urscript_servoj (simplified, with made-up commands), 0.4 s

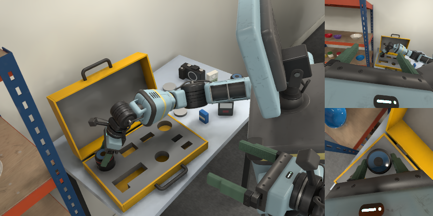R joints 86 5 -61 67 -132 79 28, 643 14 86, 45 21 -87, 42 -91 -1, 67. L joints 74 81 44 143 116 -90 -140, 177 299 488, 91 -40 -9, -41 -90 -17, 110. Torso joints 488. Base. Camera 167 695 961, 24 -72 -65, -97 -25 -8
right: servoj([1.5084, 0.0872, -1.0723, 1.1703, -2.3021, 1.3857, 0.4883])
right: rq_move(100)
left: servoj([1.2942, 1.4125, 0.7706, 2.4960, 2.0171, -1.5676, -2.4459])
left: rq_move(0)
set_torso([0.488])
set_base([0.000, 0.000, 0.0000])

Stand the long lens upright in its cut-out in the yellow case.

right: servoj([1.5069, 0.0860, -1.0776, 1.1705, -2.3072, 1.3854, 0.4902])
right: rq_move(65)
